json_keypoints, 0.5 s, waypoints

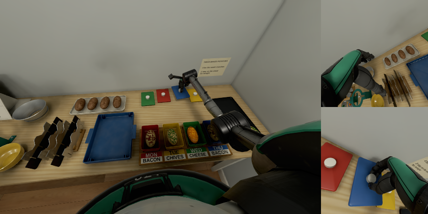R 644 -294 73, 1 -1 -100, 96 -29 1, 20, tips 14 27 125, 25 64 126, 6 61 125, -10 41 58, -21 40 53. L 446 400 484, -1 0 -100, -100 0 1, 96, tips 15 12 123, 21 -106 124, 4 -106 125, -13 -107 122, -28 -104 102. Base. Head -12 50. Camera 80 -16 609, 62 -13 -77, -21 -98 0
{"right": {"points": [643.9, -292.9, 193.2, 625.3, -288.4, 73.0, 663.6, -299.8, 73.3], "thumb": [14.1, 27.5, 124.5], "index": [25.0, 63.9, 125.9], "middle": [5.6, 61.1, 125.0], "ring": [-9.6, 40.8, 57.9], "little": [-21.4, 40.3, 52.5]}, "left": {"points": [447.1, 400.5, 603.8, 387.6, 400.2, 484.6, 503.6, 400.2, 483.1], "thumb": [15.1, 12.0, 123.1], "index": [21.1, -105.7, 124.2], "middle": [4.0, -106.2, 125.3], "ring": [-12.5, -106.9, 121.6], "little": [-28.1, -104.4, 102.2]}, "base": [0.0, 0.0, 0.000], "head": [-0.209, 0.874]}

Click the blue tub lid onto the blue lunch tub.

{"right": {"points": [542.1, -313.5, 229.0, 529.4, -310.5, 109.1, 553.3, -317.9, 108.9], "thumb": [18.1, 50.5, 117.5], "index": [22.0, 49.9, 120.9], "middle": [5.2, 52.0, 121.3], "ring": [-10.5, 42.5, 55.7], "little": [-21.3, 41.2, 50.7]}, "left": {"points": [445.2, 399.9, 604.1, 387.0, 399.8, 484.2, 503.0, 400.0, 484.0]}, "base": [0.0, 0.2, 0.000]}
